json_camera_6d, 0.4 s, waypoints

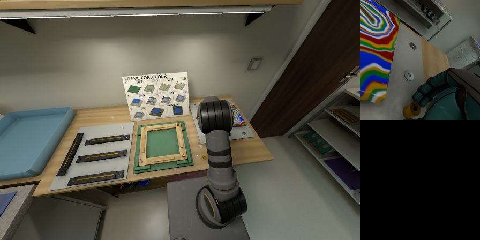R 260 86 758, 0 66 75, 93 28 -25, 29, tips 13 18 105, 18 60 106, 4 60 105. Base. Head -9 49. Camera 655, 0 -66 -75
{"arm": {"position": [0.260, 0.086, 0.758], "rotation": [0.371, -0.697, 0.614, 0.929, 0.279, -0.246], "gripper": 0.029, "thumb": [0.013, 0.018, 0.105], "index": [0.018, 0.060, 0.106], "middle": [0.004, 0.060, 0.105]}, "base": [0.000, 0.000, 0.000], "head": [-0.150, 0.850]}

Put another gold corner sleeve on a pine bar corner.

{"arm": {"position": [0.260, 0.086, 0.758], "rotation": [0.371, -0.697, 0.614, 0.929, 0.278, -0.245], "gripper": 0.017, "thumb": [0.013, 0.025, 0.105], "index": [0.018, 0.052, 0.106], "middle": [0.004, 0.053, 0.105]}, "base": [0.000, 0.000, 0.000], "head": [-0.149, 0.848]}
